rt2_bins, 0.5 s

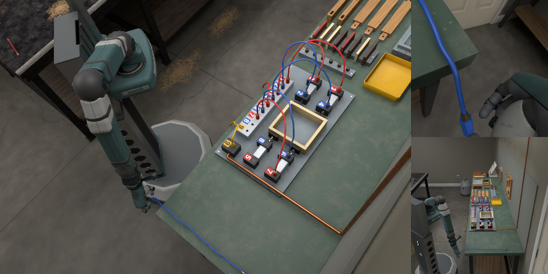R -7 -471 772, 29 25 -92, -48 -80 -36, 14, tips 17 26 107, 17 67 108, 6 44 74. Base. Camera 326 -1014 2100, -3 50 -87, 96 -22 -16

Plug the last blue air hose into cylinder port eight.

0 137 126 120 127 128 132 217 128 128 128 128 128 128 128 128 128 128 128 128
